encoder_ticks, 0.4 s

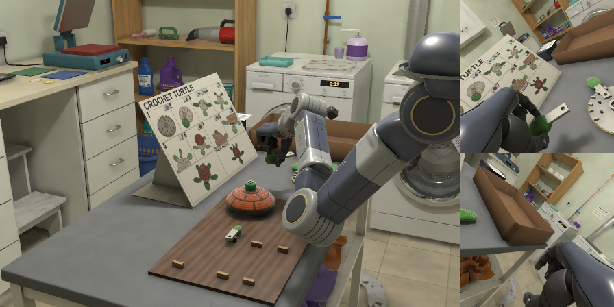R joints 66 -32 -15 132 15 -47 -27, 325 -381 46, 28 -20 -94, 77 -54 34, 27, tips 15 18 124, 15 75 125, 6 44 74, -10 40 66, -21 39 60. L joints 15 41 -58 95 13 -69 29, 552 -24 105, 22 -11 -97, -89 38 -25, 16, tips 15 -26 124, 16 -69 125, 7 -45 63, -10 -43 56, -22 -42 50. Torso joints 553. Base. Camera -176 1064 597, 59 -73 -35, -78 -63 0
2800,1682,1879,3546,2217,1511,1737,27,15,18,124,15,75,125,6,44,74,-10,40,66,-21,39,60,2215,2514,1393,3128,2197,1263,2382,16,15,-26,124,16,-69,125,7,-45,63,-10,-43,56,-22,-42,50,553,0,0,2048

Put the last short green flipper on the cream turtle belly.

2799,1680,1881,3545,2219,1513,1735,27,15,18,124,15,76,125,6,44,74,-10,40,66,-21,39,60,2099,2575,1398,2943,2305,1310,2328,1,17,-45,119,18,-50,120,7,-45,63,-10,-43,55,-21,-41,51,554,0,0,2048
